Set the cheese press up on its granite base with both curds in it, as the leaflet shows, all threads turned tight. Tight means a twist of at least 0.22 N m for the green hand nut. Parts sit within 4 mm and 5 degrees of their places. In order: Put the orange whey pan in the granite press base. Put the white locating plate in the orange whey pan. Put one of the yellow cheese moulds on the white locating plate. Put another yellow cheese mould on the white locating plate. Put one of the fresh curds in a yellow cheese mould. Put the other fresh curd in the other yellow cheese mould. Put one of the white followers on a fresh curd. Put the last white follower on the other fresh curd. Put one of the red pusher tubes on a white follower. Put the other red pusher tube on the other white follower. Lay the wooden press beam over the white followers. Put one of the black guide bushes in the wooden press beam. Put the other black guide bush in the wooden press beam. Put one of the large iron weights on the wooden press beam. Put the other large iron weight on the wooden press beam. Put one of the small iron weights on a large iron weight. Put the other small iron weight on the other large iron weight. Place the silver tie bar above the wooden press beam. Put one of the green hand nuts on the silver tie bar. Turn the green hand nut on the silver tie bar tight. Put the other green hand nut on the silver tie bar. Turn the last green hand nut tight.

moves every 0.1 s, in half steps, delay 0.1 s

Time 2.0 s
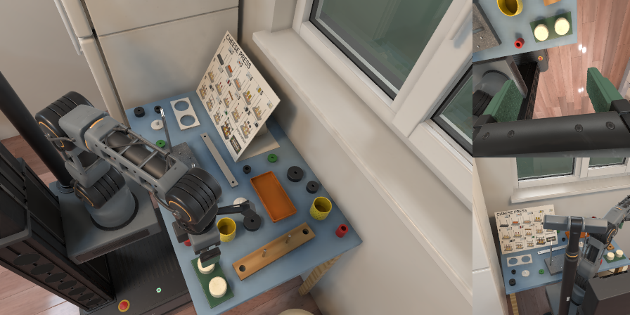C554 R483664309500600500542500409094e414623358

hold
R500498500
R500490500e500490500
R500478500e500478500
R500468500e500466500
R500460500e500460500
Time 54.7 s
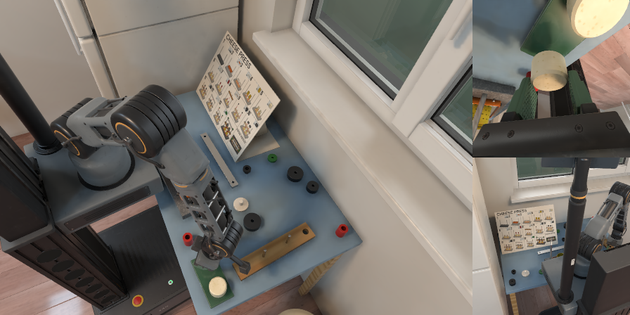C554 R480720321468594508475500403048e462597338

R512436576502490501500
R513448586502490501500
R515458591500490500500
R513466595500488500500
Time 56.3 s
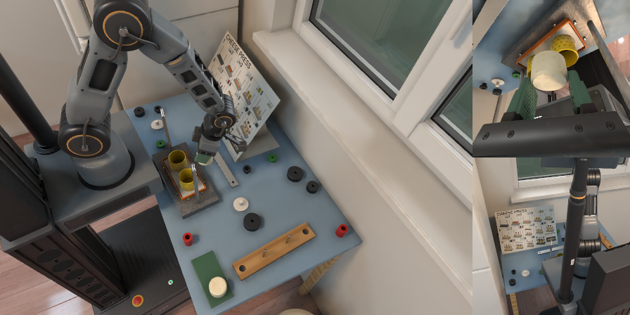C554 R472697391467594500499500400047e446576381

R442536460
R466538471
R486530488
R496514495
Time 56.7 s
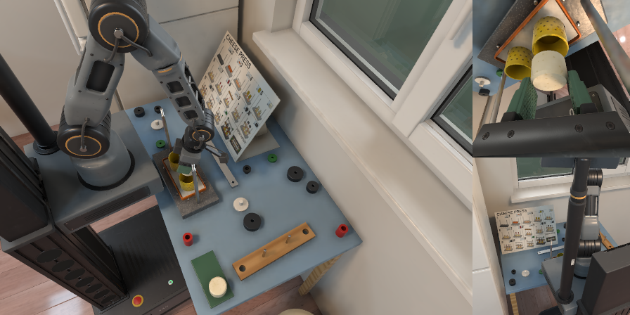C554 R462705385467594501499500400047e450578379

hold
hold
hold
R502512501499500502500
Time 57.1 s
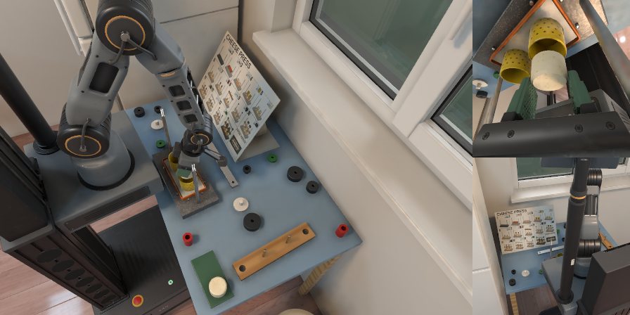C554 R461706384467594501499500400047e450578379

R502524501
R502526501
R500522500
R498524499
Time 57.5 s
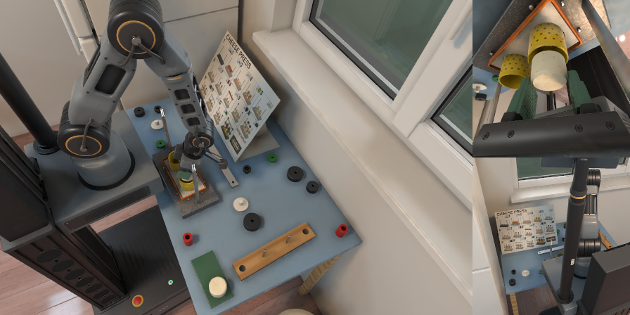C554 R462709384466594500499500400047e454581380

R500526500
R502522501
R500516500
R500508500
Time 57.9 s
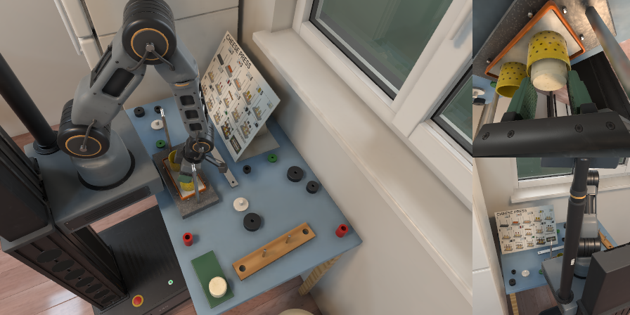C554 R461715384466594500499500400047e460585381

hold
hold
hold
R500500500500500500523
hold
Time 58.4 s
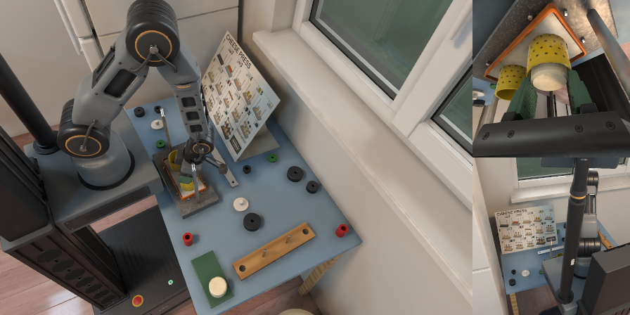C554 R461716384466594500499500400047e460586381

hold
hold
hold
hold
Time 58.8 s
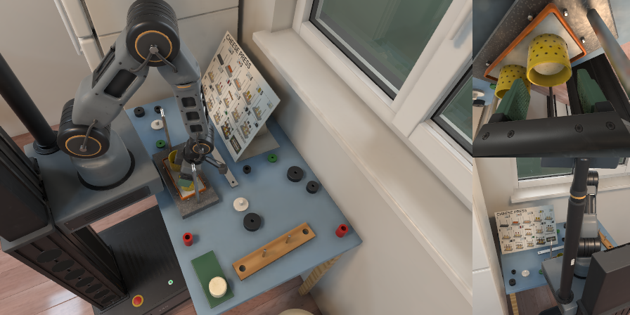C554 R461716384466594500499500400070e461586381

R500488500
R502468501
R516454512
R541448528
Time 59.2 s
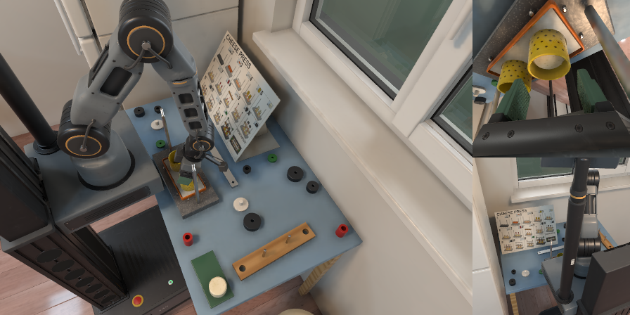C554 R463710385466594500499500400070e455581381

R566450538
R586454535
R593462514
R594468485
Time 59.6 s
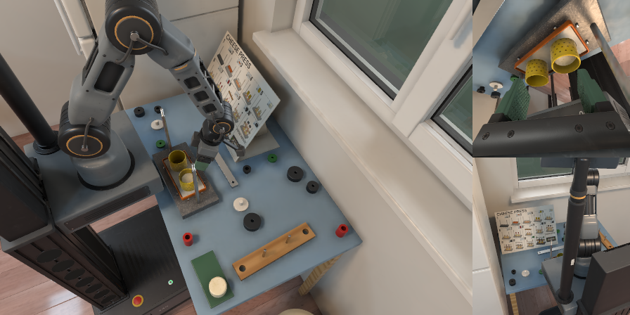C554 R477701392466594500499500400070e452580382

R583476451
R565484422
R544490403
R527496396
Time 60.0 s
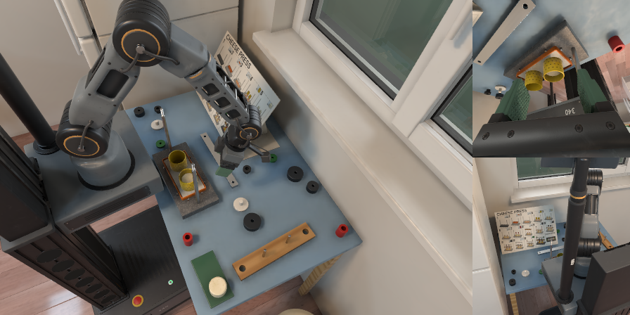C554 R493696380466594500498500400070e457582377

R516500392
R506506388
R499510389
R493512390
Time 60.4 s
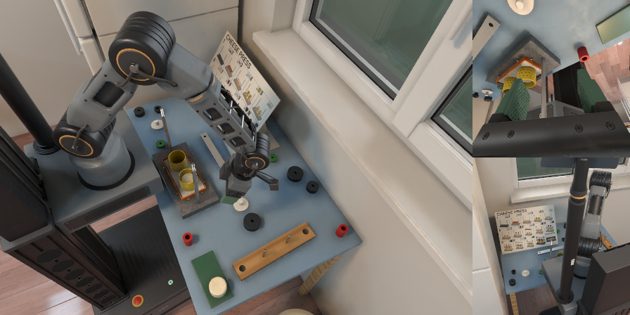C554 R496696356466594501498500400070e459584366

R492514389
R489520390
R485526393
R482530395
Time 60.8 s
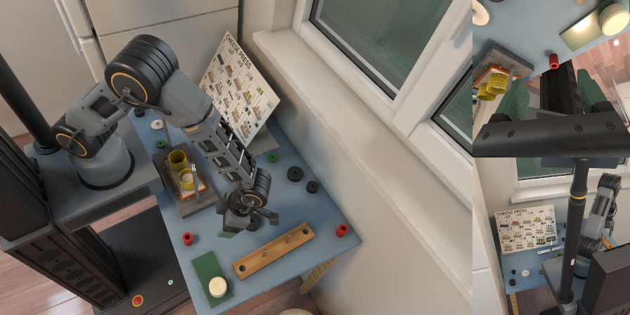C554 R495700333466594501498500400070e460587354

R481536397
R481546400
R481558408
R483570421
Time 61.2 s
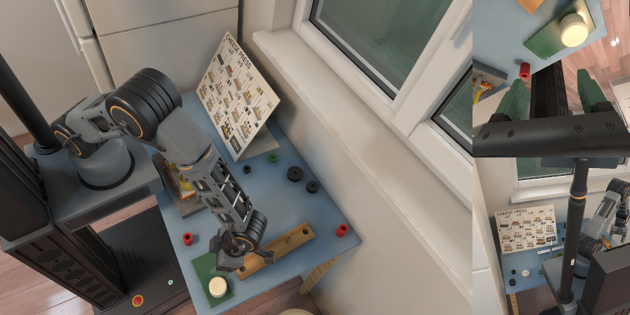C554 R490710309466594501498500400070e462597338

R486570444
R492562470
R497542489
R499520497
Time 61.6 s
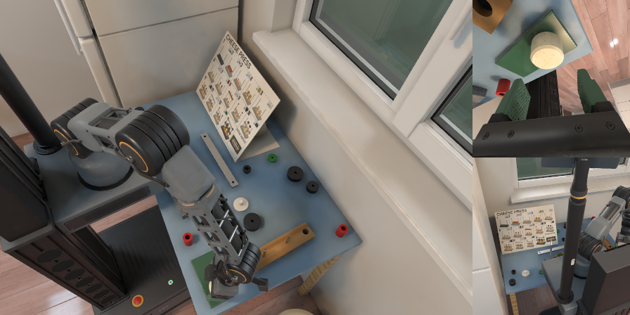C554 R488722301466594501499500400070e464605332

hold
hold
hold
R500518504500502500500
R499534506
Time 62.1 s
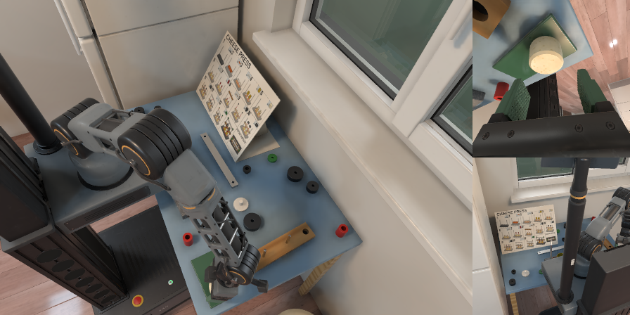C554 R488723301466594500499500400070e465607331

R500538504
R500528500
R499516502
hold
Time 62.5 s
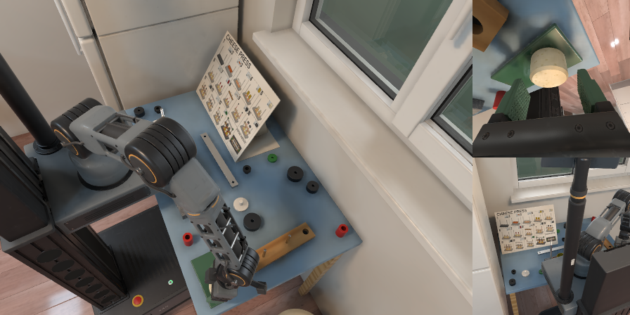C554 R488730302466594501498500400070e467612330

hold
R500500500
R500500500500500500497
hold
R500500500
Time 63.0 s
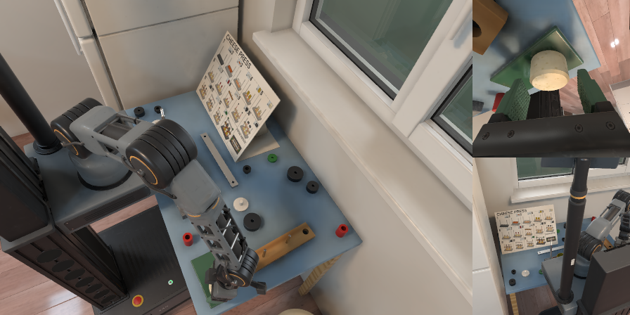C554 R488731302466594501498500400070e467612329

R500500500500500500497
hold
R500500500500500500497
hold
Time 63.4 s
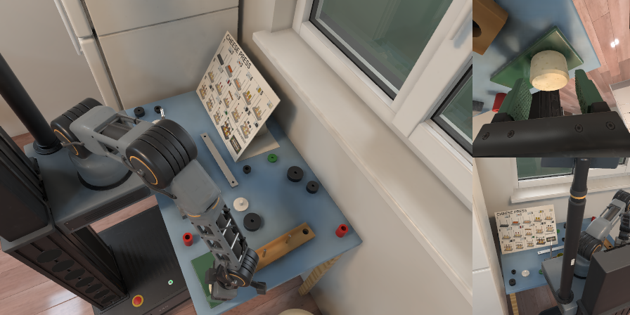C554 R488731302466594501498500400061e467612329

R500500500500500500497
hold
R500500500500500500497
hold
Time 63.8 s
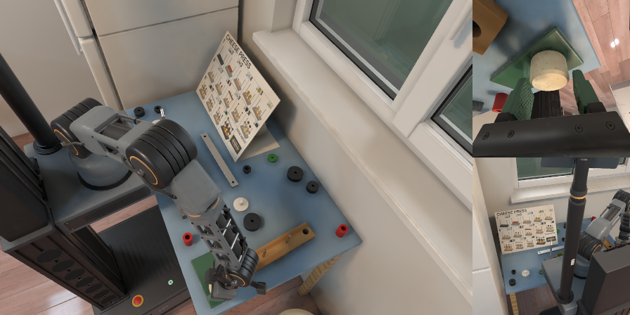C554 R488731302466594501498500400055e467613329

R500500500500500500497
hold
R500500500500500500497
hold
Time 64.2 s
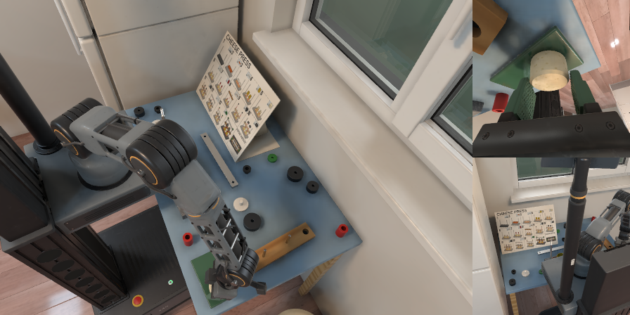C554 R488731302466594501498500400050e467613329

R500500500500500500497
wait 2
R500496500
R500478500500500500497
R501458505
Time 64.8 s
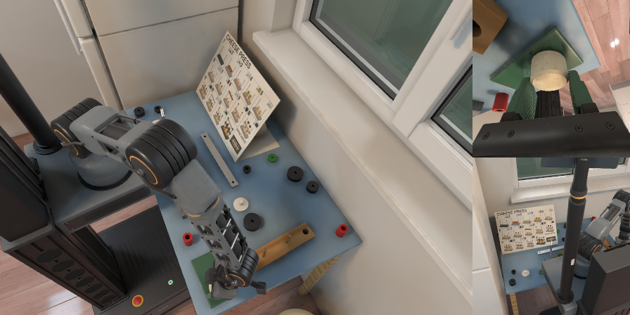C554 R488730302466594501498500400048e467612329

R504436521
R509422540
R514426561
R515440578
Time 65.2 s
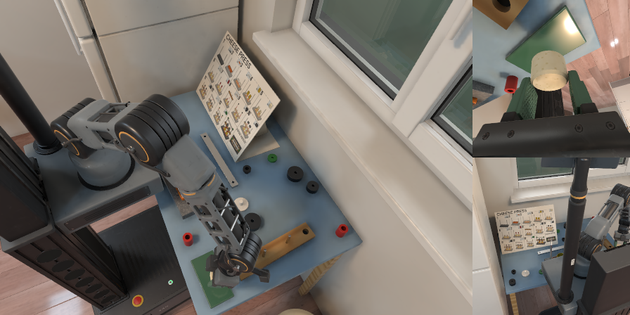C554 R490716308466594500498500400047e464602335

R516454590
R515464596
R510472600
R507476601502500501500
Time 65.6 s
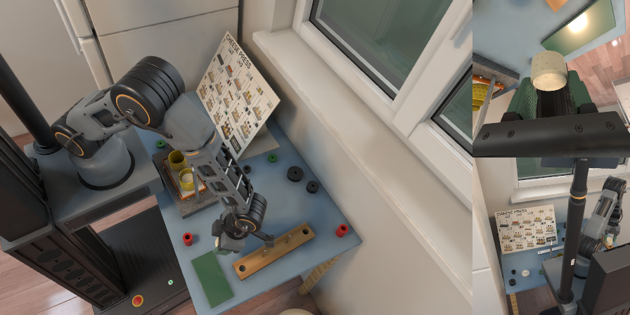C554 R493707327466594500498499400047e463593347

R503480603
R498482605
R492484603
R487484603
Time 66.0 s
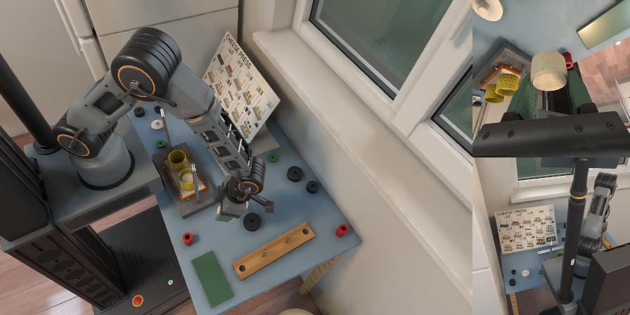C554 R493702349466594500498500400047e461587359

R483486603
R477486602
R469486600
R462488596
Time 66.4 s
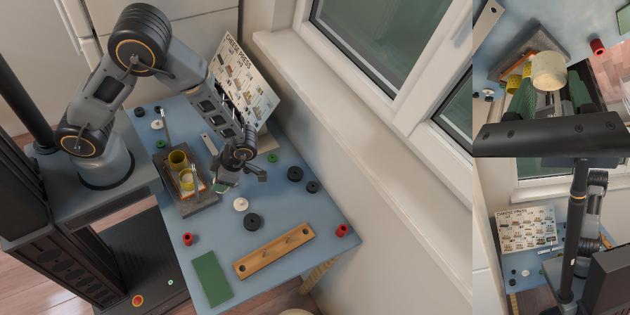C554 R488699373466594500498499400047e456581373

R451488590
R443488585
R434490580
R427492571
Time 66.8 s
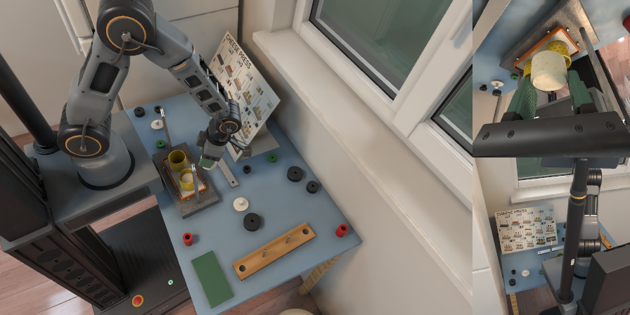C554 R477696389466594500498499400047e450578379

R418498559
R411506548
R414522534502500501500
R425536522
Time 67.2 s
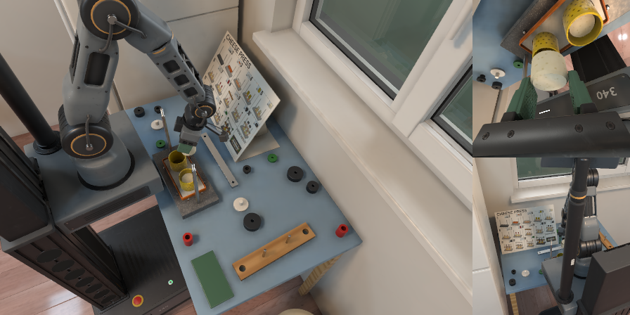C554 R460697401466594500498500400047e441574385

R450544511
R476542502
R491526500
hold
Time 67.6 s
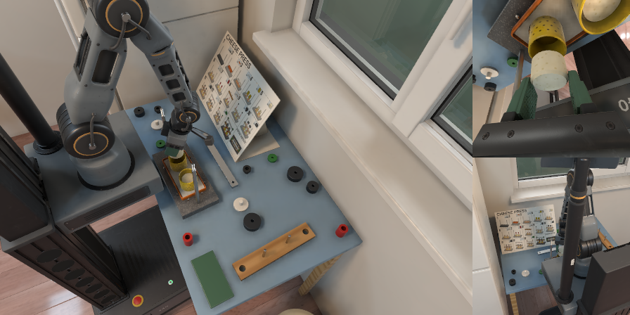C554 R450706403466594501498500400047e445577391

R500500500
hold
hold
hold
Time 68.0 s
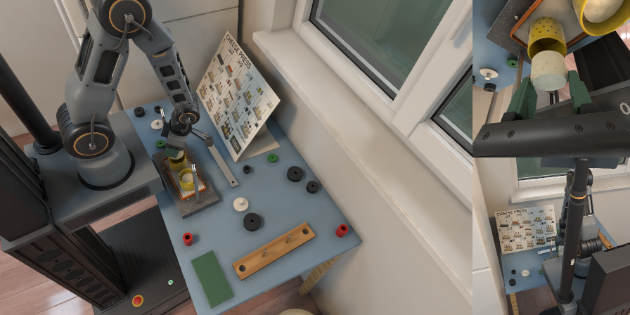C554 R450706403466594501498500400047e445577391

R502512501
R502522501
R503524499
R503520499
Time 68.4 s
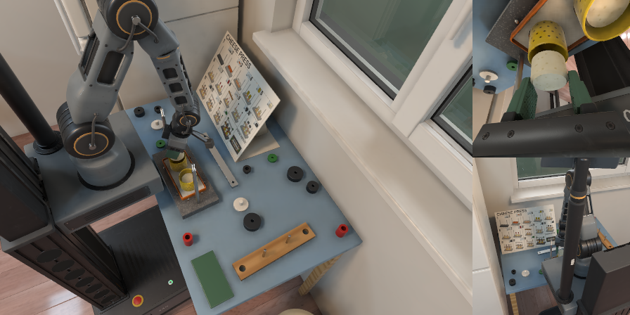C554 R451709403466594501498500400047e448579392

R500522500
R500526500
R500524500
R500516500
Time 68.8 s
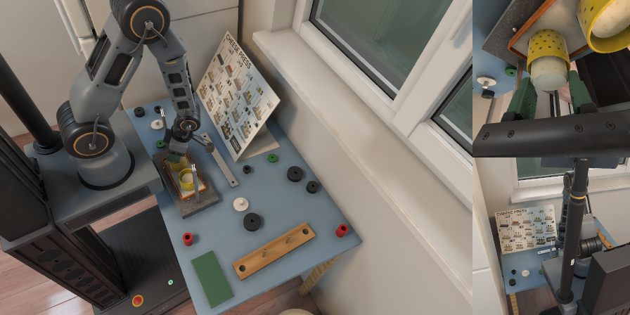C554 R451715403466594501498500400047e454584395

R500508500
hold
hold
hold
R500500500498500499514
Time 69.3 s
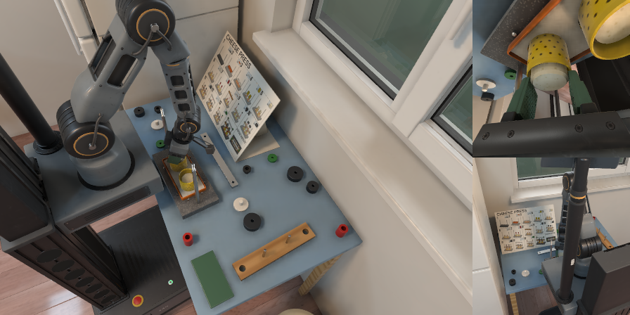C554 R451716403466594501498500400047e455585396

hold
hold
hold
hold
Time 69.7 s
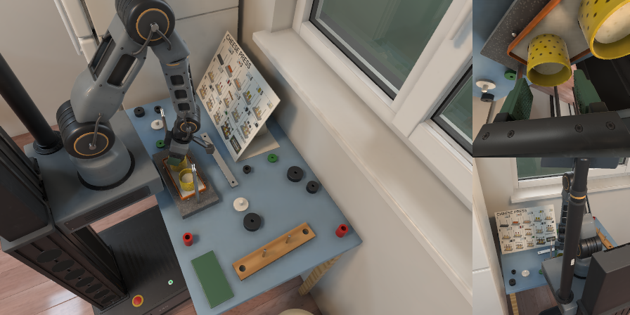C554 R451716403466594500498499400061e454585396

hold
R500490500
R501476498
R514472492
R534478480
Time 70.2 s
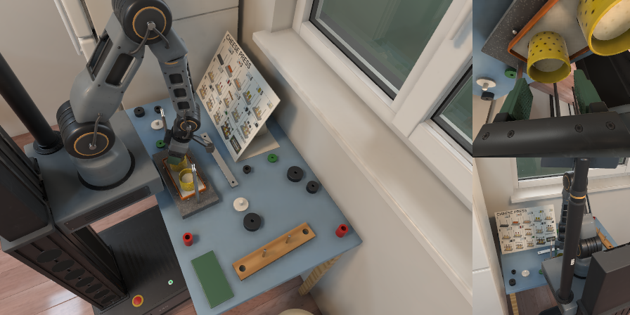C554 R451712403466594500498499400061e451582394

R559488469
R579498458
R590504450
R592508447
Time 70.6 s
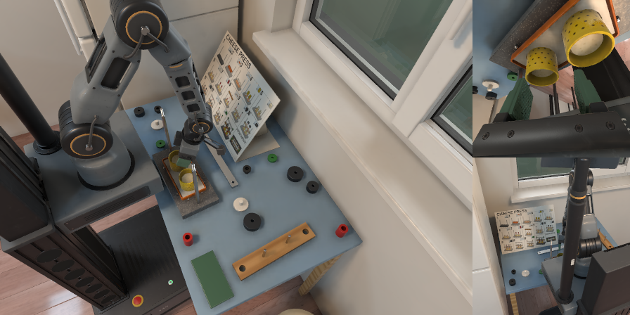C554 R462710397466594500498500400061e455582388

R591514446
R591518446
R589522445
R586526446
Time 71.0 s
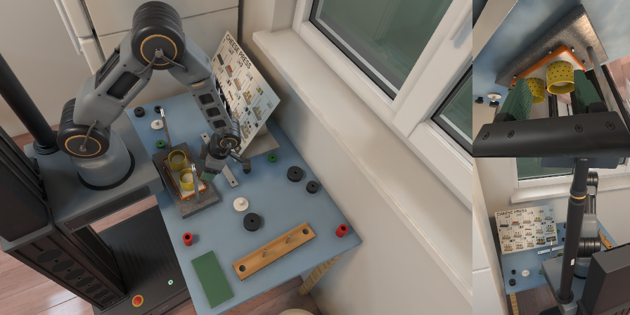C554 R484713384466594501498500400061e466591378

R584534446
R579542446
R562544455
R541542468
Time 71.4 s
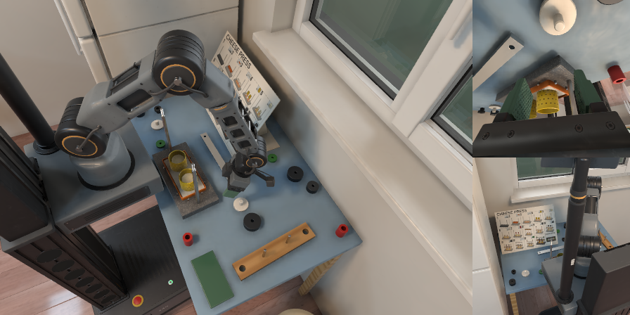C554 R499720374466594500498500400061e474599373

R521532484
R507516495501500498500
hold
hold
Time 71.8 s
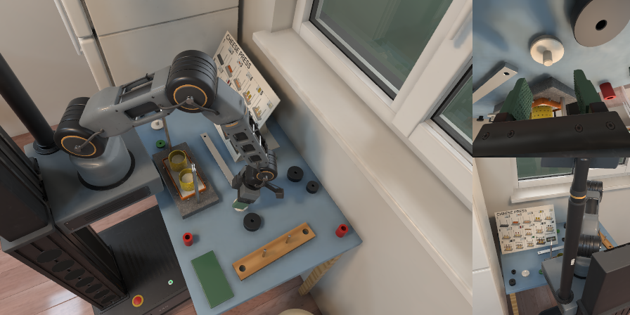C554 R505726370466594501498500400061e478606370

R502518501500500500473
R502534501
R502538501
R502528501
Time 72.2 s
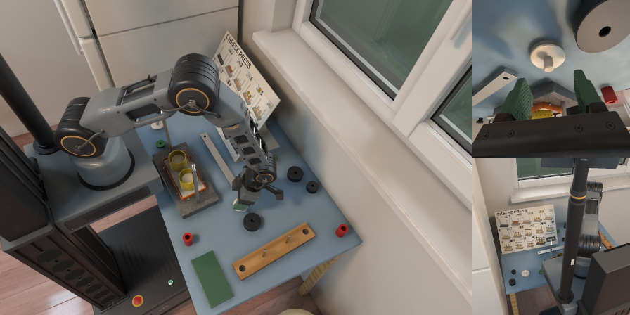C554 R505730370466594501498500400061e480609370

R500516500
hold
hold
hold
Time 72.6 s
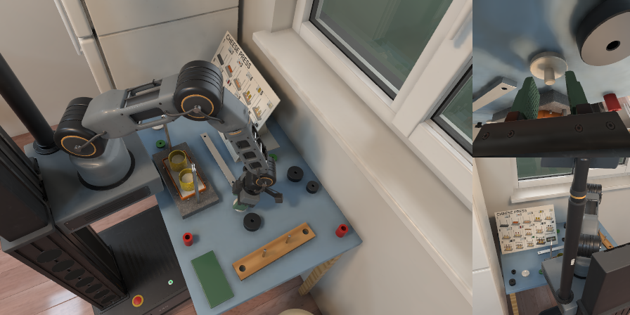C554 R506734370466594501498500400036e481612370

hold
hold
R500500500500500500466
hold
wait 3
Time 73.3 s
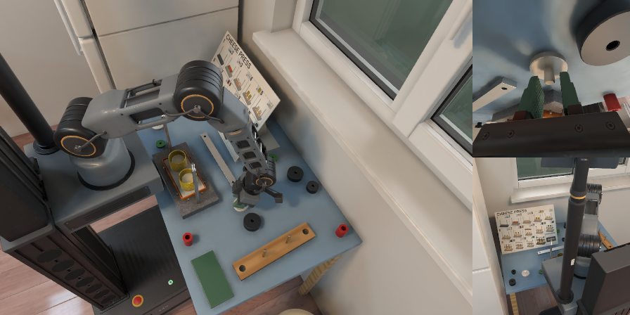C554 R506734370466594501498500400022e481612370

hold
hold
hold
R499488502
